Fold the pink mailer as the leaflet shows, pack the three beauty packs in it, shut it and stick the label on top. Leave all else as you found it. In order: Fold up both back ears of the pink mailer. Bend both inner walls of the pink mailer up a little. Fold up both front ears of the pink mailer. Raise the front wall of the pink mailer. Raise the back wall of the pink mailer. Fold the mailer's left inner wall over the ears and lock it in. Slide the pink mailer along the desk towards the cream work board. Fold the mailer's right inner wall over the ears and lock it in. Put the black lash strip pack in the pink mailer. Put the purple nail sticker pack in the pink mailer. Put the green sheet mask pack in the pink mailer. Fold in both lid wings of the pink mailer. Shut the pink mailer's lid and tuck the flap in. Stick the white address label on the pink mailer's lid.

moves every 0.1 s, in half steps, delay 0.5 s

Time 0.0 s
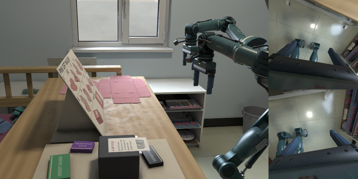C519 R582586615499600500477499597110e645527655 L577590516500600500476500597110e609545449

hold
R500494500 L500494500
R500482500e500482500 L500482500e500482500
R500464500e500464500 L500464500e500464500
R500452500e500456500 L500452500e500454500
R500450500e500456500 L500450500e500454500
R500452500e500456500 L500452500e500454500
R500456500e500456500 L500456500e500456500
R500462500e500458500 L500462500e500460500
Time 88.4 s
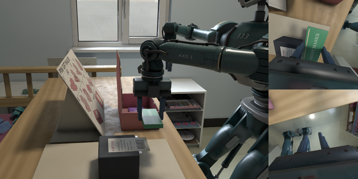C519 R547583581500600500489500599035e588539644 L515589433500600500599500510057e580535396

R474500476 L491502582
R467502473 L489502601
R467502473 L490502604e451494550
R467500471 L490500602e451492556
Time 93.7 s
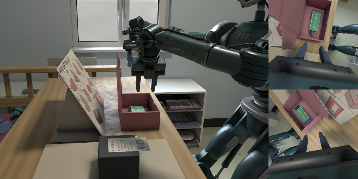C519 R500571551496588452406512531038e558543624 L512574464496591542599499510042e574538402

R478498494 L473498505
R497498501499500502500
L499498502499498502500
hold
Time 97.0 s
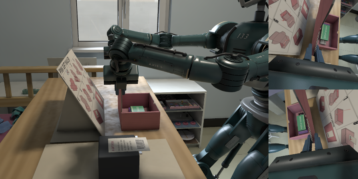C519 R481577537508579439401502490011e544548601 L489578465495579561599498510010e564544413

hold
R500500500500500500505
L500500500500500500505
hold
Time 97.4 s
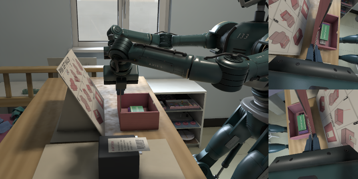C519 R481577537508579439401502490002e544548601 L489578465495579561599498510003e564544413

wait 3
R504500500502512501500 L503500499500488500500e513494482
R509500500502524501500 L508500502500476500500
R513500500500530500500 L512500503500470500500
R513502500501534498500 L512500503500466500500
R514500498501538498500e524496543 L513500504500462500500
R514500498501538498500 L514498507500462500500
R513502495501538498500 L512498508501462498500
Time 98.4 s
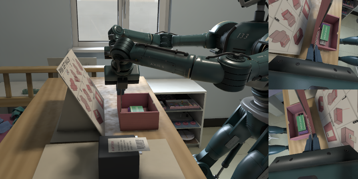C519 R481577537504579439400502496002e544548603 L490578465491579561599498516002e565544412

R512502495501540498500 L510498507501462498500
R512502493501540498500 L511500510500462500500e517480484
R512502493503538499500 L510500512500460500500
R512502493501538498500 L510500512500460500500
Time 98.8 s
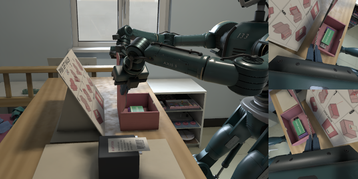C519 R484577537487579440403501523002e550549612 L493578465475579556591499542002e572544403

R512502490501538498500 L509498513500462500500
R512502490502538496500 L507500512501462498500
R510502489502538496500 L506500514501462498500
R508502488501538498500 L504500515500462500500
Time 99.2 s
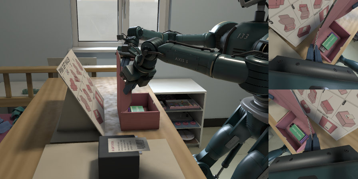C519 R487577535470579447414501551002e554548618 L495578467460579546575499566002e577541399

R509502486501538498500e484488479 L504500515500462500500
R509502486501538498500 L504500515501462498500
R507502486501538498500 L503500517501464498500
R505502485501536498500 L502500519499464497500
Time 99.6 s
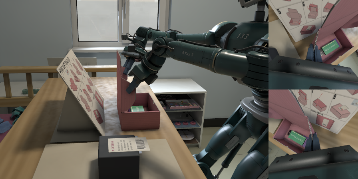C519 R489577534456579458432501573002e554546619 L497578469448579532552499586002e578538398

R505502485501536498500 L500500518501464498500e466488539
R503502484501534498500 L500500518500466500500e468490538
R503504486500530500500 L501502516500470500500e472494535
R509506486498526508500 L506504516500474509500e481496526
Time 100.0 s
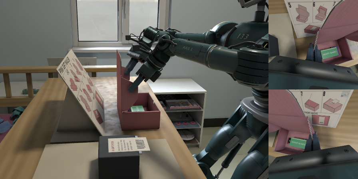C519 R491577531445579473457501590002e551544615 L498577472441579515524500597002e574536401

R516510490498522517500 L513508515500478518500e487502518
R523516493497512525500 L519514511499486526500e493518505
R524520496496504531500 L522518509498494532500e497522501
R526522497497500534500 L525522508497500534500
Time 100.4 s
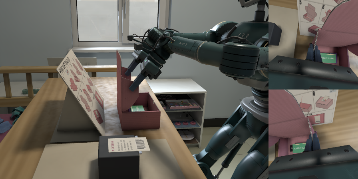C519 R492577529440579490484500599002e546543607 L499577475439579497496500600002e567534409

R525524499497498534500 L523524507497502534500
R522524500498496532500 L522526506498504532500
R522526500499494533500 L522528506497506534500
R521528499501494534500e506530501 L521530503495506533500
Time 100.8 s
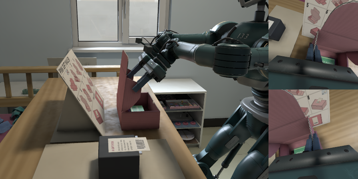C519 R495578528429571498498501600002e544545603 L501579476430571487482500598002e564535413

R516530499501494534500e507532499 L518530504496506531500
R513530500500494531500e507532495 L516532503495506529500
R512528499501494530500 L513530504495506529500
R508526497503496526500 L510528503495506524500
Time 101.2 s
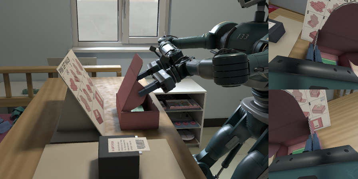C519 R500583528412548497499504600002e546552605 L506583477413548485482497598002e564542413

R505522498504496520500 L507524503496506518500e498524513
R504514497504496511500 L505516504498504508500e497508505
L503510504
L501508503
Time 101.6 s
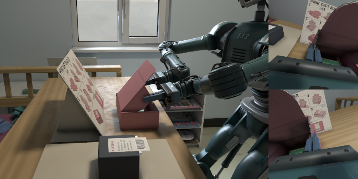C519 R504589529402520493494504600002e548560605 L511589477403519487486498599002e564550414

hold
R497502496504498500514
hold
hold
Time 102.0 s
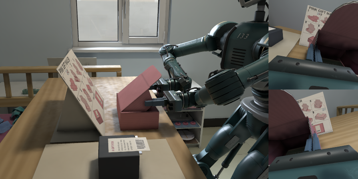C519 R506592529401507491492503600002e549564604 L512592477401506488488498599002e564555417

hold
R502500501
R530498508
R557496519501500498504e508506511
R540494551502498496500e521484548
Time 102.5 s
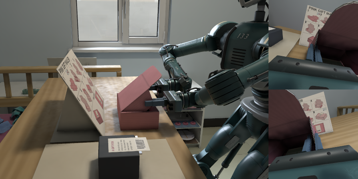C519 R506592529401507491491502600016e549565604 L512592477401506488488499599002e563556417

R497490579506496496510e538456587
R459486580523484489500e554420609
R436482578541476480500e570398612
R432476576551476473500e575394597 L496508471498492499505
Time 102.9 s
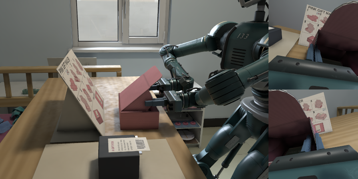C519 R511592530401507490491501600016e549565605 L512592478401506489489498599002e564555416

R438470572555478473500e567402568 L498508459496492500505e511498481
R500500500500500500500 L500500500500500500505
hold
R505506504493510505506
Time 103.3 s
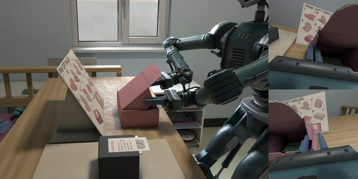C519 R510589540404516477476492597032e556556619 L513592482401507493492497600004e563556418

R493494510503506504500 L502502492500502500505
hold
hold
R500500500498508504500
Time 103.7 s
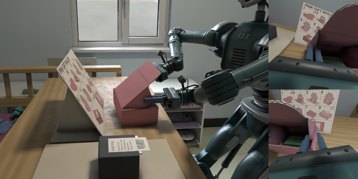C519 R508588540411528465459483590027e564543629 L512591485401507492491495599003e561557421

R507498495495514506500
R516498494489516508500e475522470
R523498498487518509500
R530500503484520510500
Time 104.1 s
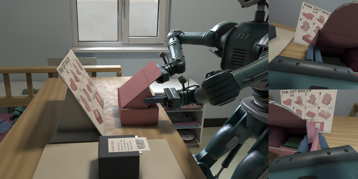C519 R507587540410526466461483591034e563546629 L512591484401507493493495600003e562557420

R533500505484518510500
R528500507488516510500
R522500509492514507500
hold
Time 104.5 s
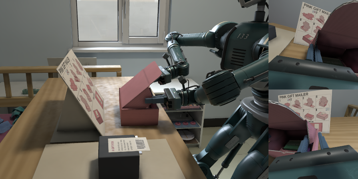C519 R510587539406520474471487595033e560549625 L512591484400507493493495600002e562557419

R504500502497502501500
hold
hold
R497504516500500500497e509488518 L497502501497498501500
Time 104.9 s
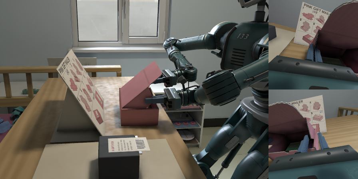C519 R517587541402511485485495599033e557557619 L512591484400507493493495600002e562557419

R493506537500500500493e525480536 L498504504
R487506554e541476553 L497504505497498501500
R477504562504498497500e555466565 L497506505496498498500
R452502557522484486500e571440573 L497506505496498498500
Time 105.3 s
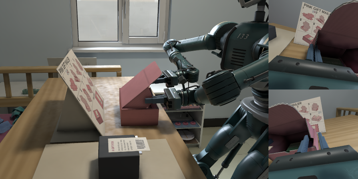C519 R518587541401510487487497599033e556559618 L512591484400507493493495600002e562557419

R433496547540472477505e578424569 L498506504498498499500
R439484528545466471500 L499506502
R456474512545464471509 L498506499501498498500
R478464496542466474500
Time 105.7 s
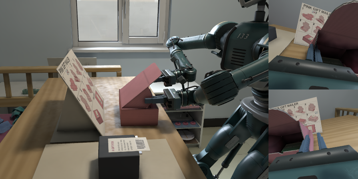C519 R516588550401510487487496599026e561556625 L512592485401506492492498600002e561557421

R491458487541468475500
R497458483541470475512
R500456482541470475500e482418473
R502454479542470474503e475420465
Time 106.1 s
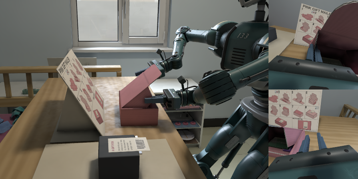C519 R503585559409533474465474590026e577542638 L512592486401505491491500600002e561558423

R505450467544468473500e461430452
R513450451547466472504e448428433 L498504499
R522452431544466473500e444420413
R528458416539470475503e446424400
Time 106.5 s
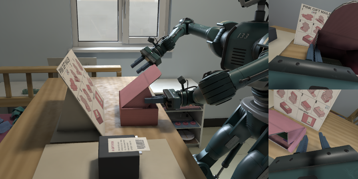C519 R501576557425557468439459568038e579529639 L512592486401505491491500600002e561558423

R529462412536474477500e450434391
R528468409533476478500e457448388
R526482406529478481500e459464382
R522504404526480484500e462480381
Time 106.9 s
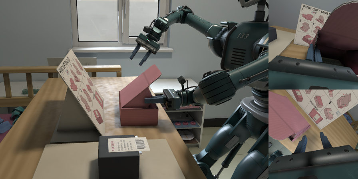C519 R502566550443578474420455540045e571512628 L512592486401505491491500600002e561558423

R516528408519484489500e465498389
R511542418512490493500e470510406
R505530453506496496500
R501510485
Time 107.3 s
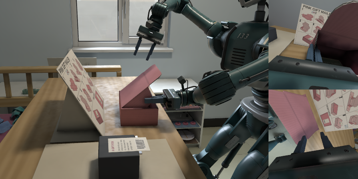C519 R509557528465593489406466507048e560498605 L512592486401505490490500600002e561558423

hold
hold
hold
hold
